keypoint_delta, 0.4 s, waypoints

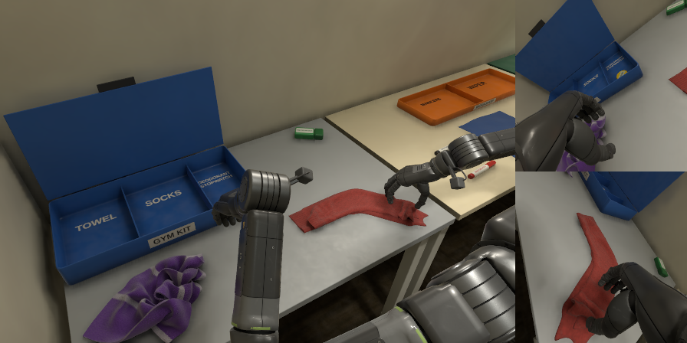R 405 729 730, 0 100 0, -93 0 36, 57, tips 15 11 124, 21 83 126, 4 83 125, -12 83 122, -27 85 109. L -44 585 516, 0 100 1, 55 0 -84, 51, tips 15 -14 124, 21 -80 125, 4 -80 126, -12 -81 121, -28 -83 109. Base. Camera 777, -2 64 77, 100 3 0

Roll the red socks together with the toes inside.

R504527496507500496494501504t500496500i500503500m500504500r500505499l500504500 L500500500502500496497500504t500500500i500500500m500500500r500500500l500500500 B500500500
